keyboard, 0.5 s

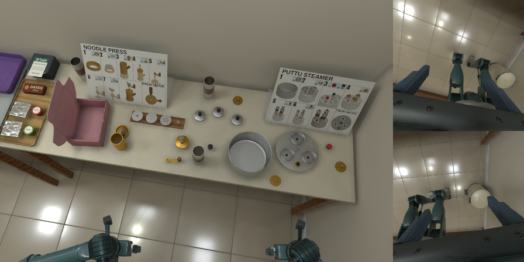R 303 1107 -5, 0 100 0, 100 0 -3, 110. L -269 1122 7, 5 100 -2, 100 -5 -3, 110. Base. Camera 1395, 0 93 38, 100 0 0

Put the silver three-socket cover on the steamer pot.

L> a1 r2 i1 j2
